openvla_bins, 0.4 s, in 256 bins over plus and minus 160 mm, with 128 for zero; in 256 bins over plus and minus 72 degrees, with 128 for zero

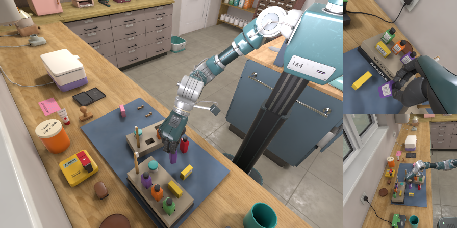R 8 121 671, -6 71 70, -52 58 -63, 11, tips 15 33 124, 24 60 125, 6 58 126, -10 41 57, -21 40 52. Camera 696, 6 -71 -70

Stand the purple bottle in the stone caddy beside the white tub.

118 113 128 130 107 108 0 128 128 128 128 128 128 128 128 128 128 129 128 128 129 127
